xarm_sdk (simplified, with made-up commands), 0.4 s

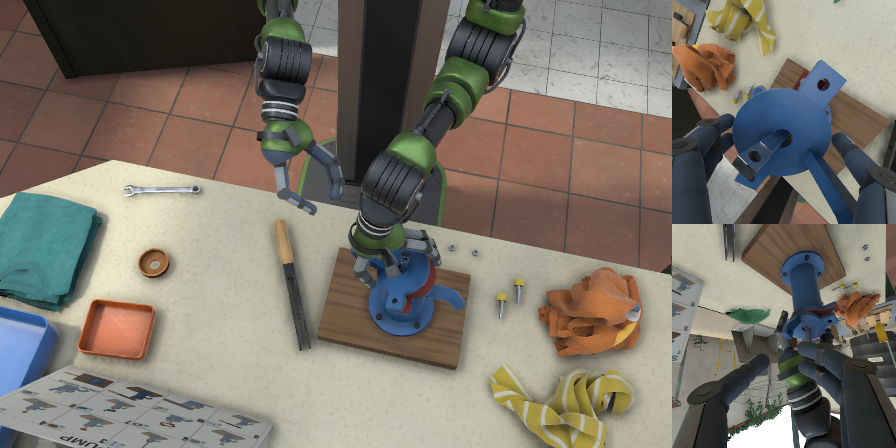R 501 -51 312, 54 62 -57, -75 66 0, 30, tips 0 -25 145, 12 23 147, -12 23 146. L 562 103 215, 2 44 -90, 42 -82 -39, 106, tips 0 62 145, 12 -61 147, -12 -61 147. Camera 1038 64 1277, -45 -8 -89, -18 98 1
right.set_servo_cartesian([501.4, -51.3, 312.0, 179.9, 55.0, -131.2])
right.set_gripper_position(204)
right.move_thumb(0.0, -24.5, 145.5)
right.move_index(11.5, 22.9, 146.6)
right.move_middle(-11.5, 22.8, 146.4)
left.set_servo_cartesian([562.0, 103.1, 215.2, -156.7, -11.5, 22.1])
left.set_gripper_position(712)
left.move_thumb(0.0, 62.0, 145.3)
left.move_index(11.5, -60.7, 146.9)
left.move_middle(-11.5, -60.9, 146.8)

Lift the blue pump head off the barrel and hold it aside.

right.set_gripper_position(203)
right.move_thumb(0.0, -24.0, 145.9)
right.move_index(11.5, 22.5, 146.7)
right.move_middle(-11.5, 23.1, 146.5)
left.set_servo_cartesian([561.5, 102.9, 215.1, -156.7, -11.5, 22.1])
left.set_gripper_position(549)
left.move_thumb(0.0, 48.3, 145.3)
left.move_index(11.5, -49.8, 146.9)
left.move_middle(-11.5, -48.4, 146.8)
